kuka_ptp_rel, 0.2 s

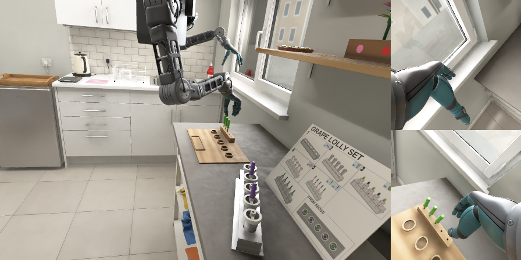R joints 13 14 -62 104 2 -64 26, 358 89 159, 0 -1 -100, 76 65 0, 35, tips 15 22 125, 24 72 126, 7 72 125, -10 40 66. L joints -45 39 55 133 64 -74 -3, 323 499 384, 0 0 -100, -100 0 0, 96, tips 15 12 123, 21 -106 124, 4 -106 125, -13 -107 122. Torso joints 636. Base. Camera 334 -1195 553, -12 92 -37, 98 16 8

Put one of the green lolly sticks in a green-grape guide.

R: PTP_REL {A1 2.02, A2 -2.66, A3 -2.44, A4 -4.06, A5 0.86, A6 1.52, A7 -1.12}
R: GRIP(35.3)
L: PTP_REL {A1 0.03, A2 0.07, A3 0.10, A4 0.03, A5 0.08, A6 -0.11, A7 0.06}
SET_torso({t1 -0.9})
